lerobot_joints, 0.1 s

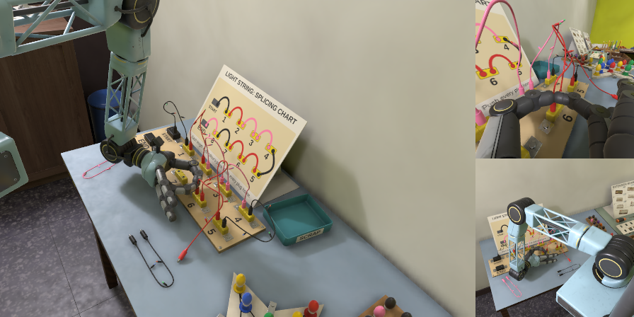R joints -5 87 12 97 90 -96 95, 591 -123 70, 10 -99 -10, -99 -10 -2, 0, tips 0 -12 159, 30 116 164, 0 7 162, -30 115 164. Torso joints 704. Base. Camera -15 -559 751, 70 36 -61, 52 -85 9
{"j1.pos": -4.9, "j2.pos": 86.7, "j3.pos": 12.3, "j4.pos": 96.9, "j5.pos": 90.2, "j6.pos": -96.2, "j7.pos": 94.9, "grip.pos": 0, "thumb_x.pos": 0.0, "thumb_y.pos": -12.3, "thumb_z.pos": 158.8, "index_x.pos": 30.3, "index_y.pos": 116.2, "index_z.pos": 164.0, "middle_x.pos": 0.0, "middle_y.pos": 6.6, "middle_z.pos": 162.0, "ring_x.pos": -30.3, "ring_y.pos": 115.4, "ring_z.pos": 164.4, "t1.pos": 704.3, "forward.pos": 0.0, "left.pos": 0.0, "turn_left.pos": 0.0}

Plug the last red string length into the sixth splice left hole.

{"j1.pos": -4.9, "j2.pos": 87.3, "j3.pos": 12.2, "j4.pos": 96.3, "j5.pos": 90.0, "j6.pos": -95.9, "j7.pos": 94.7, "grip.pos": 0, "thumb_x.pos": 0.0, "thumb_y.pos": -7.4, "thumb_z.pos": 155.8, "index_x.pos": 30.3, "index_y.pos": 116.3, "index_z.pos": 163.9, "middle_x.pos": 0.0, "middle_y.pos": -1.6, "middle_z.pos": 156.9, "ring_x.pos": -30.3, "ring_y.pos": 116.4, "ring_z.pos": 163.4, "t1.pos": 703.7, "forward.pos": -0.1, "left.pos": 0.0, "turn_left.pos": 0.0}
